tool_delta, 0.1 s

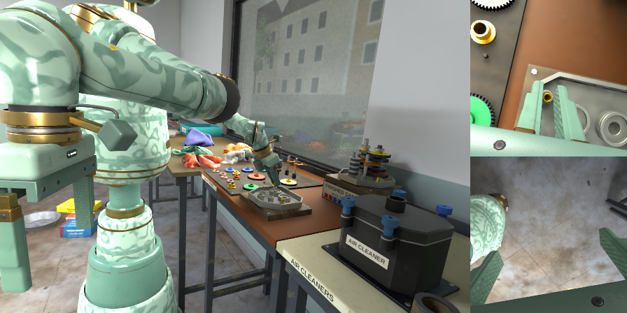R -195 173 270, 0 100 0, 4 0 -100, 110. L 165 283 906, 45 87 20, 41 0 -91, 14. Base. Camera 338, 1 21 98, 100 -6 0

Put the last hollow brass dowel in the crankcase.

R501500500 L500500501500500500510 B500500500
